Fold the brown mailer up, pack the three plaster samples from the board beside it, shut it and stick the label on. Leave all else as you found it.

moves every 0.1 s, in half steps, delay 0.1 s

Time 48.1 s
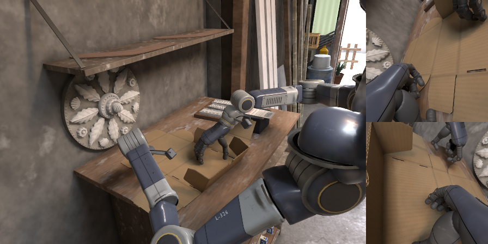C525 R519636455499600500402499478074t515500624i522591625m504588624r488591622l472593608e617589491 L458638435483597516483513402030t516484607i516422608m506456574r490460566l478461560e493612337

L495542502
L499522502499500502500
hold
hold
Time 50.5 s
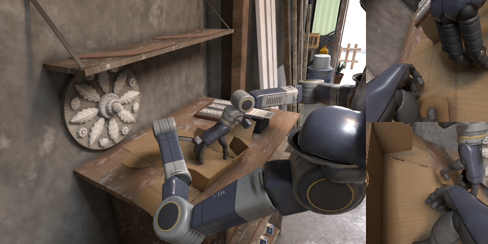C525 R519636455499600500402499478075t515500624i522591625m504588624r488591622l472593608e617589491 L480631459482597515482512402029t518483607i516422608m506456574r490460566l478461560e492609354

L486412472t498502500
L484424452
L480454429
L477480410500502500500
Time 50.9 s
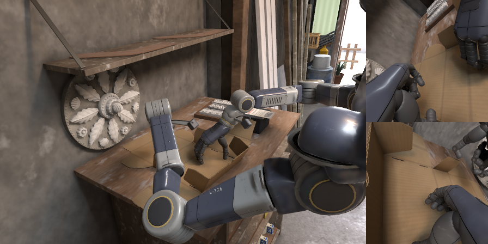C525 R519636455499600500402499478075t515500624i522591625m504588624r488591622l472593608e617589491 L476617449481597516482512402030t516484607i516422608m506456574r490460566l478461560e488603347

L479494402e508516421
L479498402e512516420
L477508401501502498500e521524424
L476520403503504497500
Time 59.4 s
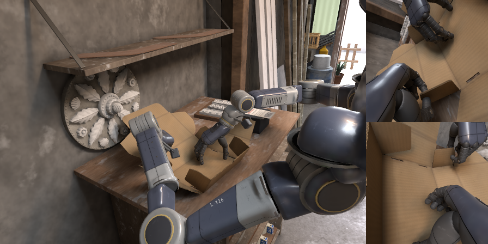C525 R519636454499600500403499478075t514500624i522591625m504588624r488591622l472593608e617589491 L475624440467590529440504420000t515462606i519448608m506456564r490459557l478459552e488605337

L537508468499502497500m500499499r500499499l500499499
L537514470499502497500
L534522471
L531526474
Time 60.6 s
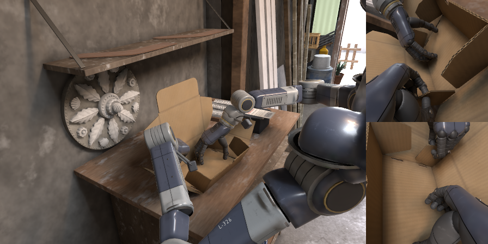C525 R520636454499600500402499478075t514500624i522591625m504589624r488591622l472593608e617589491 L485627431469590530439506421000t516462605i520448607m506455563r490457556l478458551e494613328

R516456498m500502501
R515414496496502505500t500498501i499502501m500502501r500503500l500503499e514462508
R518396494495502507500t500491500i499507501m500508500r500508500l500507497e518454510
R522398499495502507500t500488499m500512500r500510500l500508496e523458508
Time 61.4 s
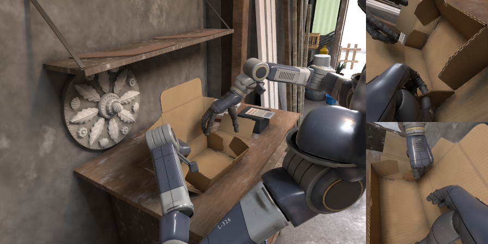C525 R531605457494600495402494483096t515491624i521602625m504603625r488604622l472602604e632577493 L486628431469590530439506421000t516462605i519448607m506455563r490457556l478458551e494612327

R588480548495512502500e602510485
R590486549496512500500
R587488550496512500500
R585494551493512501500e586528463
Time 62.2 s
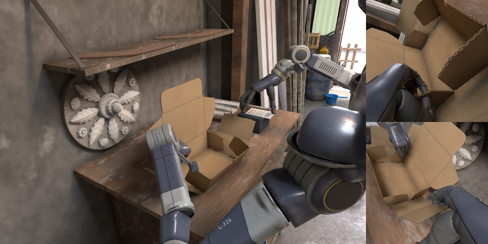C525 R570601481487598483401488510096t515491624i521603625m504603625r488604622l472602603e670589477 L486628431469590530439506421000t516462605i519448607m506455563r490457556l478458551e494612327

R555520554481526505500
R533512534488516503500
Lt506484490
R498500499501500498500
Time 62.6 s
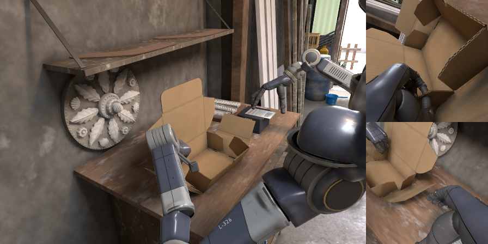C525 R578603489481595475404487524096t515491624i521603625m504603625r488604622l472602603e675595471 L486628431469590530439506421000t516462605i519448607m506455563r490457556l478458551e494612327

R497500497
hold
hold
R498500499
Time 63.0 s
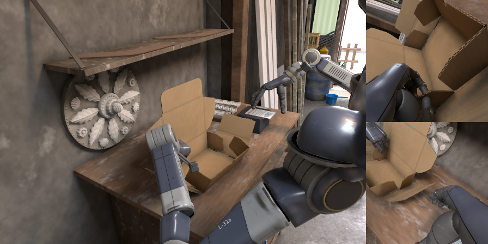C525 R577603489482595476404488524096t515491624i521603625m504603625r488604622l472602603e675595471 L486628431469590530439506421000t516462605i519448607m506455563r490457556l478458551e494612327

R496498498
hold
hold
hold
R497542492503504508500t500498500i500502500m500502500r500502500l500501499e513538471
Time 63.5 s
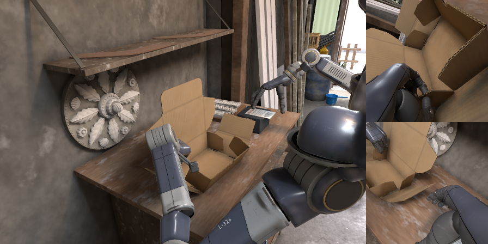C525 R577603489482595476404488524096t515491624i521603625m504603625r488604622l472602603e675595471 L486628431469590530439506421000t516462605i519448607m506455563r490457556l478458551e494612327

R493582482507508518500e519580436
R486586472508508521500m500501500l500501500e510592426
R478570465506506516500e500578435
R465536455505502509500e492544468
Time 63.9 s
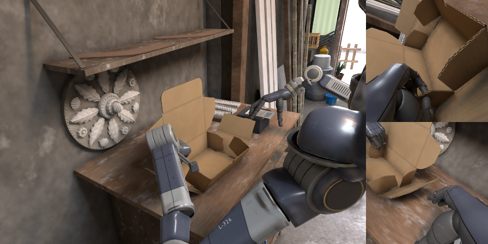C525 R573620484468593482408474528096t515489623i521603625m504605625r487606622l472604603e677612457 L486628431469590530439506421000t516462605i519448607m506455563r490457556l478458551e494612327

R456502446503502503500e488514503
R456488444508510506500e488512503
R461488444512520512500e489526485
R461488444515524515500e480540476
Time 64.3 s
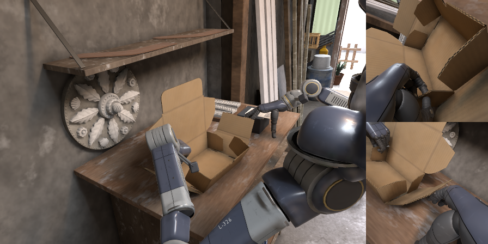C525 R565620474463592488411469532096t515489623i521603625m504605625r487606622l472603603e674617456 L486628431469590530439506421000t516462605i519448607m506455563r490457556l478458551e494612327

R460490446518524514500e463554474
R458492450518524514500
R459498452516522513500i501503499
R461504455516522513500
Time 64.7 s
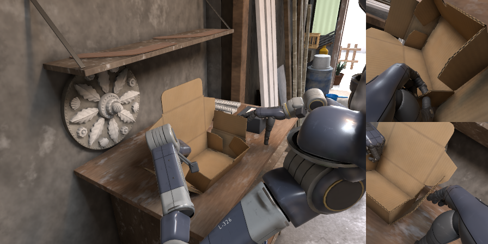C525 R555618463453588507422454542096t515489623i520603625m504605625r487606622l472603603e663631448 L486628431469590530439506421000t516462605i519448607m506455563r490457556l478458551e494612327

R462508458516522513500
R461510459516518513500i501503499e467528464
R461516459517514516500e486506503
R467516464513510514500t500510501i501493500m500493500r500493500l500496502e491498520
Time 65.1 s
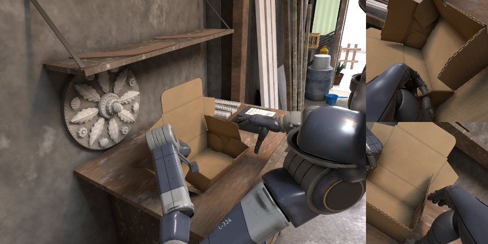C525 R546619454446580524434441548096t515489623i520605625m504605625r487606622l472603603e656638440 L486628431469590530439506421000t517462605i519448607m506455563r490457556l478458551e494612327

R482508481t500514501i501488501m500488500r500489500l500492504e490500519
R492502494i501486501m500488500r500489500e488500512
R496502500500498496500t500496501i501486501m500488500r500489500l501495503e488502508
R497502501t500497500i501496501m500501500r500495500l501496502e488504503
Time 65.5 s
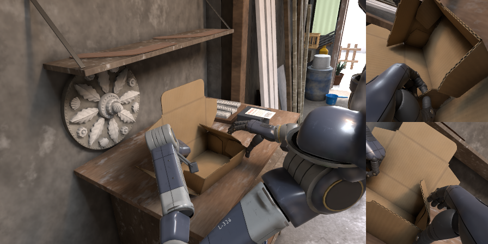C525 R542620451443577529439436548078t515500626i520596625m504591625r488592622l472596607e653638442 L485628431469590530439505421000t517462605i519448607m506455563r490457556l478458551e494612327

R497502501500498496500t500514501i501488502m500498500r500497500l501495502e487506499
R497502501498498495500t501533500i501481501m500495499r500498500l500496501e485508494
R497500503t501534498i501479500m500491499e486506487
R495502502501500494500t501523497r500498500l500498500e485508489
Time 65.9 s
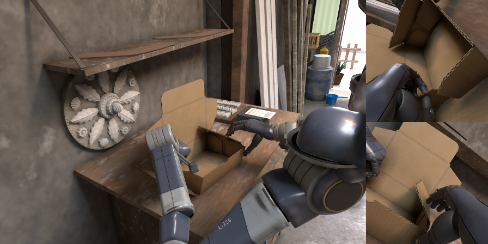C525 R541619451443578528438438548051t515519627i520586626m504585625r488588622l473590609e650640441 L485628431469590530439505421000t517462605i519448607m506455563r490457556l478458551e494612327

R497502503499500493500t501513496i500483498m500492500r500494500l500495500e483508488
R497502503t501513495i501478497m500483499r500486500l500487501e484510487
R497500503t501506497i501483498m500486499r500480500l500481500e484510487
R496502505500500496500t500500499i501491499m500493500r500484500l500485500e485508485
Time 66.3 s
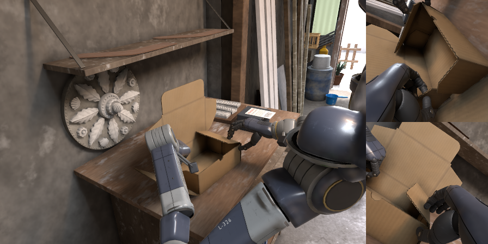C525 R540619451445579527437440549028t515527623i521571625m504570624r488574622l473576609e646642438 L485628431469590530439505421000t517462605i519448607m506455563r490457556l478458551e494612327

R496502505498500495500t500497500i500497500
R497502503t500501500i500495500m500499501r500495500l500495500
R495502502500498496500t500501500i500497500
R493504501501500498500t500499500i500498500
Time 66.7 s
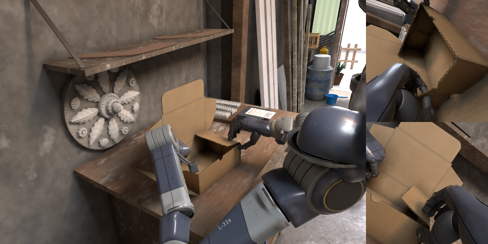C525 R539618452447581526436442549029t515523624i521567625m504568625r488564622l472566609e643644434 L485628431469590530439505421000t517462605i519448607m506455563r490457556l478458551e494612327

R491512496504500502500t500499500
R489520491507500505500t501499500i501500500m500501500
R489524491508500508500
R494524498507498505500t501500500i500501500
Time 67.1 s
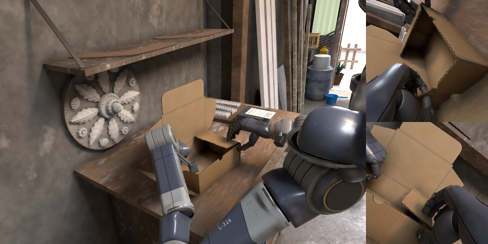C525 R538619450443576530439436547033t515520624i521568625m504570625r487564622l472565609e646642439 L485628431469590530439505421000t517462605i519448607m506455563r490457556l478458551e494612327

R504524510504498502500t501500500
R512524523
R519524532501500498500r500498499e545464547
R517524531500500500500t499500500m500498500r500499499l500501500e542460550
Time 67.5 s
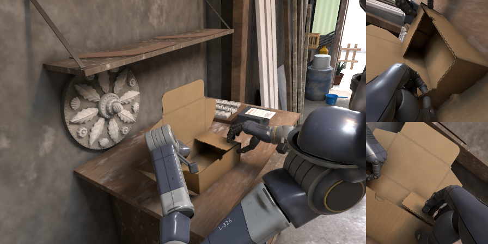C525 R540621453440573531441433544035t516520624i521569625m504572625r487566622l472565609e654636447 L485628430469590530439506421000t517462605i519448607m506455563r490457556l478458551e494612327

R508524521500500500500t499498500i500504500m500501500r500504500l500507501e526470535
R501524513500502500500t499496500i500509500m500505500r501505500l500513500e514480523
R498524510502502501500t499496500i500509500m500506500r500511500l500513500e509484519
R499522508502500501500t499496500i500507500r500510500l500509499e510488513 Lt506483490
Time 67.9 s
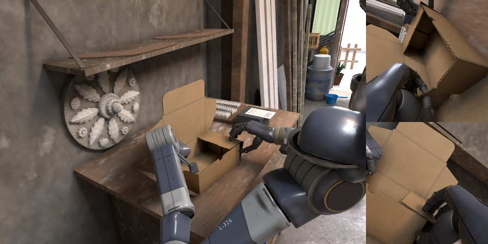C525 R541623455437571533444430544047t516516624i521577625m504579625r487573622l472577610e659631452 L485628430469590530439505421000t517462605i519448608m506455563r490457556l478458551e494612327

R499520508502500501500i500504500m499501500r500509499e510492507
R501522509i500502500r500504500e509488508
R502532510501500498500m500497500r500501500e508480521
R502536510t500501500i500501500m500500501r500498500l500499500e505480524
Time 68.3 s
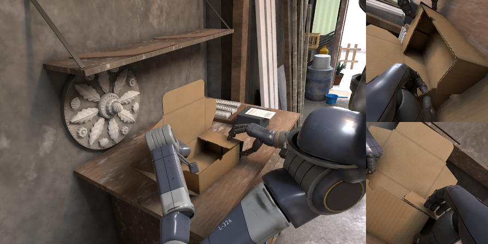C525 R541624455435569534445428542055t515513624i521582625m504585625r487581622l472581609e661628455 L485628430469590530439505421000t518462606i519448608m506455563r490457556l478458551e494612327

R501530509t500507500i500496500m500496500r500499500l500498500e500490515
Rt501509500i500493500r500499500e498496506
R497524512497502492500
Rr500499500
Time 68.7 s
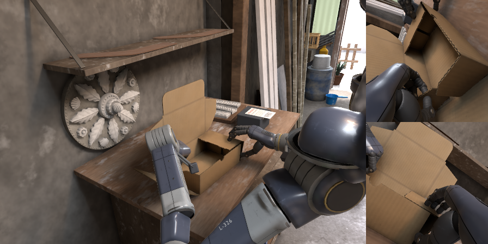C525 R542625455434567534446426541056t514516624i522585625m504589625r487584622l472580609e661627456 L485628430469590530439505421000t518462606i519448608m506455563r490457556l478458551e494612327

hold
Lt503490495i502509494
Lt500499500i500501500
Lt500501500i500499500
Lt500503500i500497500
Lt500504500i499496500
Lt500507501i498490500m500501502r500501502l500501501
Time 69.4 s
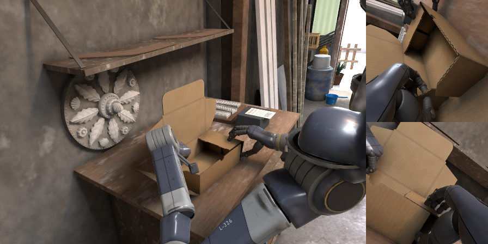C525 R542626455434567534446426541056t514517624i522586625m504590625r487585622l472580609e661627456 L486629430469590529439505421000t518465606i519446608m506455563r490457556l478458551e494612327

Lt500508501i499490500m500501506l501502503
Li499493500m500502507r500502506l501503504
Lt500501500m500500506r500500504l501501505
Lt500498500m500499505r500500503
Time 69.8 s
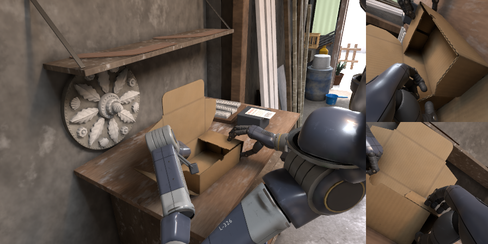C525 R542626455434567534446426541056t514517624i522586625m504590625r487585622l472580609e661627457 L486629430469590529439505421010t518472607i518436608m506457571r490459562l479461556e494612327

L503484497t499504500i499494500m500499504r500500502l500500503
L508448491r500500502
L512426483498498495500t499506501i499494500r500500502l500500502
L512432477495492487500t499507500i499493500r500500502e478460495
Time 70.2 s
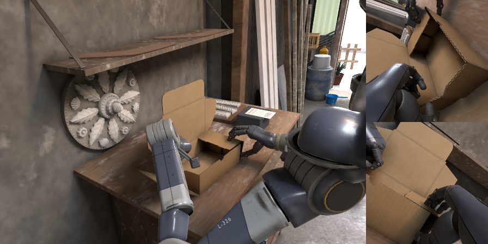C525 R542626455434567534446426541056t514517624i522586625m504590625r487585622l472580609e661627457 L488617427471592528441506420019t517477607i517429608m506456574r490459564l478461559e491608327

L508442471492486479500e482462490
L505448467490486476500r500501501
L503450467491486475500l501500500
L503452467489484474500r500501501
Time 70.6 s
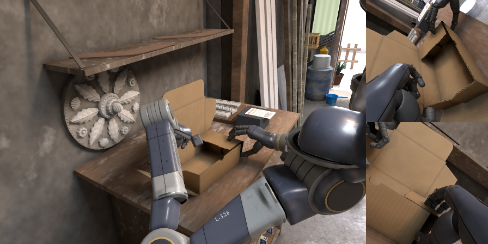C525 R542626455434567534446427541056t514517624i522586625m504590625r487585622l472580609e661627456 L489607420484597520450510414026t516482607i516424608m506456574r490459565l478461559e488601325

L503462473492486479500
L501480487496494490500
hold
hold
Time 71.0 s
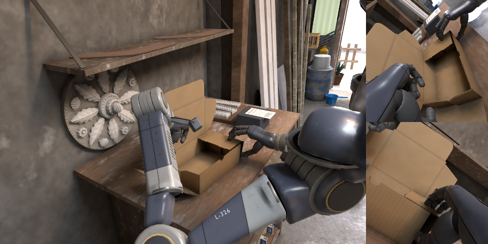C525 R542626455434567534446427541056t514517624i522586625m504590625r487585622l472580609e661627456 L490601416492598516456511411026t516482607i516424608m506456574r490460566l479461559e487598325

hold
Lt501501503i500498504m500500503
Lt502508512i500489514m499500519r500503509l500501504
Lt503518516i501478516m498481540r499490538l501501523
Lt498526512i504476510m498450545r496463553l498480545
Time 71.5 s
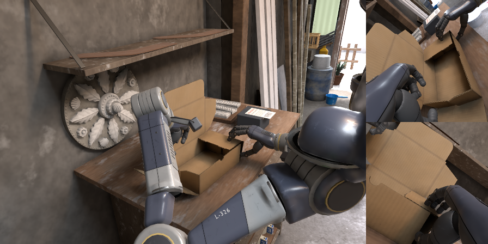C525 R542626455434567534446427541056t514517624i522586625m504590625r487585622l472580609e661627456 L490602416492598516456511411053t519495621i516405624m505448607r489459593l480464576e487598325

Lt498522504i505487503m499441529r498438541l491445540
Lt498511500i504496500m500457509r499446517l492441519
Lt499504499i502497499m500481500r501473502l495458497
Lr500488498l500482493
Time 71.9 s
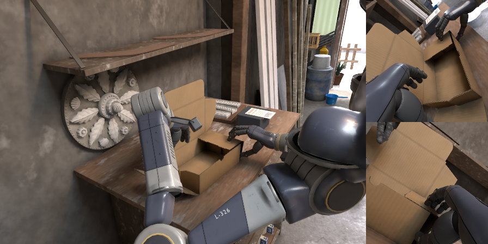C525 R542626455434567534446427541056t514517624i522586625m504590625r487585622l472580609e661627456 L490602416492598516456511411096t516511623i521395624m504395625r488399623l471401605e487598325

Lt499501500r500494499l501492496
Lr500495499l501497499
Ll500499499
hold
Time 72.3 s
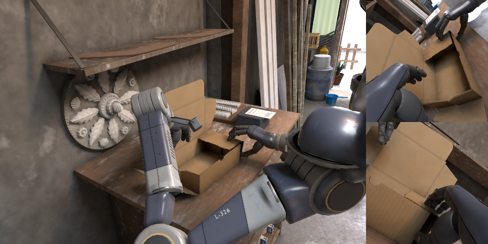C525 R542626455434567534446427541056t514517624i522586625m504590625r487585622l472580609e661627456 L490602416492598516456511411096t515512623i521394624m504394625r488393622l472396602e487598325

Ll500499500
L490500483500496496500t500492501i500513501m500508500r500508500l500505503
L472500453501490492500t500489501i500517501m500512500r500512500l501509505e515508459
L462498432503486488500t500487501i500514501m500512500r500511500
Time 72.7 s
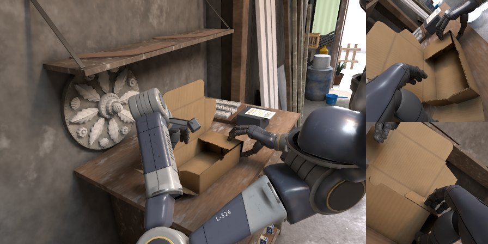C525 R542626455434567534446427541056t514517624i522586625m504590625r487585622l472580609e661627457 L486601409495599516461513409082t515503624i521409625m504404625r488403622l472402606e489599320

L458496426501484487500t500488500i500513500m500512500r500511500l500506503
L457498427499484487500t500488500i500506500m500512500r500511500l500510503
L458502430501484487500t500489500i500504500m500511500r500511500l500511502
L458506434505488489500t500495500i500503500m500505500r500504500e526512459
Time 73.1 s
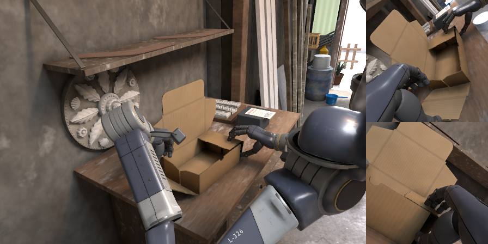C525 R542626455434567534446427541056t514517624i522586625m504590625r487585622l472580609e661627456 L477601393503598518474518405056t515489624i521417625m504418625r488416622l473414609e495603310

L460510442508492492500t500497500m500503500r500504500l500504500
R498524510 L461516449511494494500t500496500i500504500
R498528510 L461520453515496496500t500499500i500501500
R498530510 L465526459517498496500t500496500i500503500m500502500
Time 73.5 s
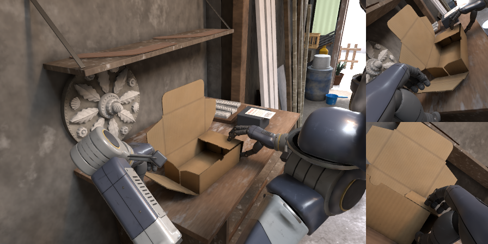C525 R542626455434567534446426541056t514517624i522586625m504590625r487585622l472580609e661627456 L470604383506596527479527406051t515486624i521420625m504419625r488418622l472417609e501608304

L474534469517498496500t500501500i500499500m500501500
R495528511r501499500 L485546485517498496500
L497560503517500496500e539548506
L509568515519502497500e543552512
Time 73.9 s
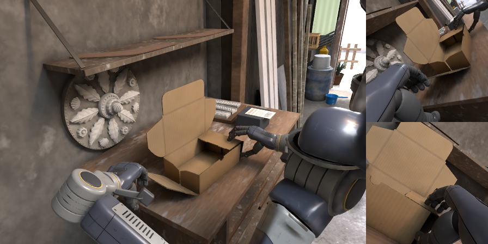C525 R542626455434567535446426541056t514518624i522587625m504591625r487586622l472580609e662627456 L467616380509591541480542412051t515486624i521420625m504420625r488419622l472417609e509618304

L515568522519502497500e546554520
L522552531514502497500e539544521
L533526545e525530517
L541496552498506499500
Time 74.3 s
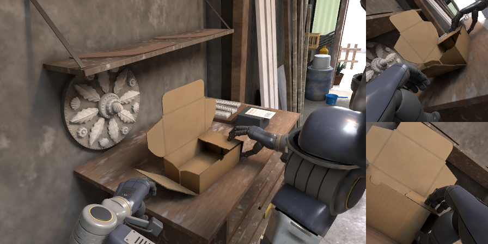C525 R542626455434567535446426541056t514518624i522587625m504591625r487586621l472580609e662627456 L473624387512586549480550416051t515487624i521420625m504420625r488419622l472417609e517628308

L538472553496514500500
L533462551495522502500
L532464553496526500500m500499500
L534470558498530499500
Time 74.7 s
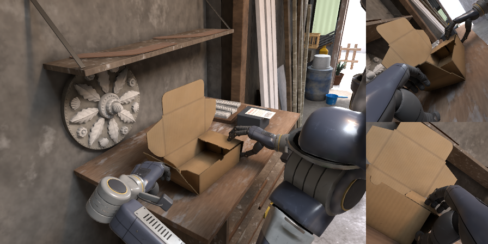C525 R542626455434567535446426541056t514518624i522587625m504591625r487586621l472580609e661627456 L481617397518588544467547418052t515487624i521420625m504420625r488419622l472417609e509624312

L535478561500532500500e451468533
L536486563499532502500
L536496563497532503500
L529500549497524501500
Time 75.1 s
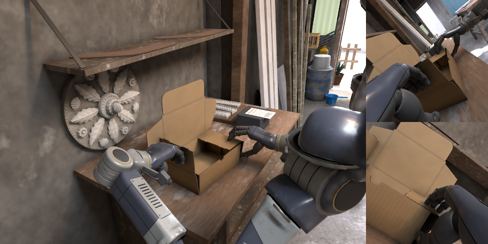C525 R542626455434567535446426541056t514518624i522587625m504591625r487586621l472580609e662627456 L490614411527589536445545430051t515487624i521420625m504420625r488419622l472417609e499617322

L514502523497512501500
Lm499499500
L501502503500500500500
Li500497500m500498500
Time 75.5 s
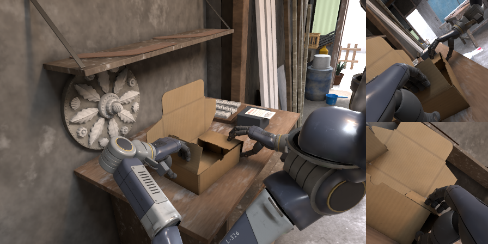C525 R542626455434567535446426541056t514518624i522587625m504591625r487586621l472580609e662627456 L491614412528589535443545431050t515487624i521422625m504421625r488419622l472417609e497616325

L508508517497504503500m500498500
L525518539491514507500i500496500
L533532549484514513500i500495501e477480534
L531546544479508519500i501494501m500497501e484482523
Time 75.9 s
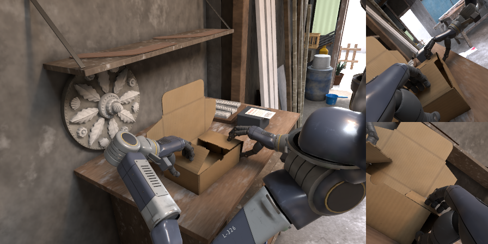C525 R542626455434567535446426541056t514518624i522587625m504591625r487586621l472580609e662627456 L497619419524594525435535433052t515487624i521419626m504421624r488419622l472417609e494613330

L521550528477502523500t500497500i500502500m500499501r500503500l500502500e488486517
L509548515475498524500t501492499i500507499m500502500e488484512
L502544505477498523500t501489499i500509499m500504500r500507500l500507500e488484508
L496542498481500518500t500495500i500504500m500502500
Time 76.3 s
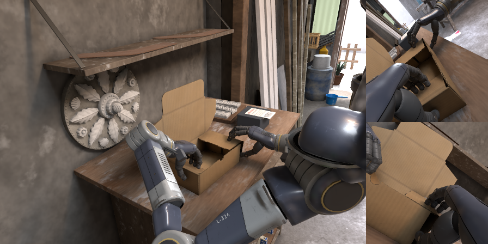C525 R542626455434567535446426541056t514518624i522587625m504591625r487586621l472580609e661627456 L498627421509599510431513429043t515481624i521424625m504421625r488422622l472420609e491610333

L494538498486500513500t500496500i500504500m500503500r500506500l500506500
L493528495490500509500t500496500i500504500m500503500r500504500l500504500
L492520494493500506500i500505500m500503500r500504500l500504500
L491514492t500496500i500505500m500503500r500503500l500503500
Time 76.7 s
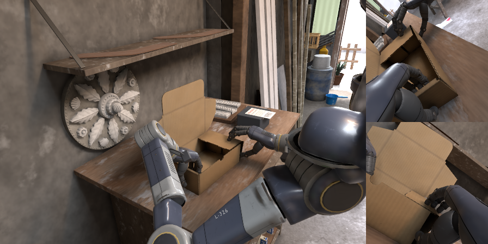C525 R542626455434567534446426541056t514518624i522587625m504591625r487586621l472580609e661627456 L497634420501600502430502428035t516476624i521427625m504425625r488429622l472427609e491609333

L491510492497500501500t500496499i500505500m500503500r500504500l500503500
L491508492497500501500t500495499i500505500m500504500l500503500
L489508491t500494499i500507499m500504500r500502499l500503500
L488508488t500495499i500508499m500504499r500503499
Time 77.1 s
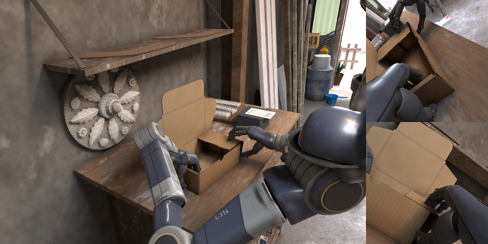C525 R542626455434567534446426541056t515519624i522588625m505592625r488587621l472580609e661627456 L496634419501600501430501428028t516470623i521427626m504427626r488429622l472431609e491609332

L486508487t500494499i500510498m500505499l500502500
L485508485t500495499r500502499
Rr500499500 Lt500495499i499511498
Li499512498m501506499
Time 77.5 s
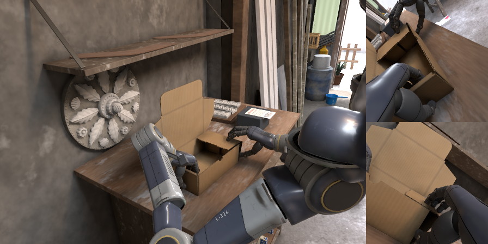C525 R541626455434567534446426541055t516521624i523589625m505593625r488587622l472580609e661627456 L495634417501600501430502428024t516466622i521427626m504427625r487429621l472432609e491610331

L493506495t500495498i500513497
L494508498t501494498i500514497m500507498
L496508498t501493497m500507498
L498506499t501491497i499514497
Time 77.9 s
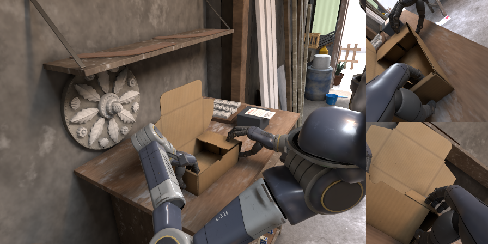C525 R541626455434567534446426541055t516521624i523589625m505593625r487587622l472580609e661627456 L495634418501600501430502428023t516467622i521428625m504428625r488429621l472433609e491610332

L498506499t501490497r500502500
Lt501488496
Lt501487496i500514497r500502500
Lt501486495i500515497m500506498
Lt501485495r500502500
